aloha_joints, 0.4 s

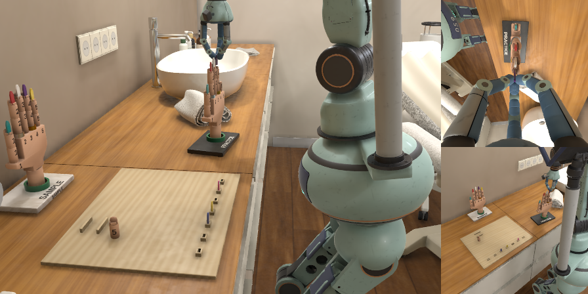R joints 29 -4 115 5 63 9, 315 -168 273, 0 0 -100, 77 -64 0, 0, tips 0 -8 147, 7 5 147, -5 3 146. Torso joints 272. Base. Camera 150 1108 482, 12 -93 -36, -99 -12 -1
[0.507, -0.078, 1.999, 0.080, 1.095, 0.151, 0.00, 0.000, -0.008, 0.147, 0.007, 0.005, 0.147, -0.005, 0.003, 0.146, 0.272, 0.000, 0.000, 0.000]

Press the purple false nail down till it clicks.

[0.509, -0.087, 1.977, 0.079, 1.127, 0.151, 0.00, 0.000, -0.003, 0.144, 0.000, -0.003, 0.142, -0.002, 0.001, 0.144, 0.272, 0.000, 0.000, 0.000]
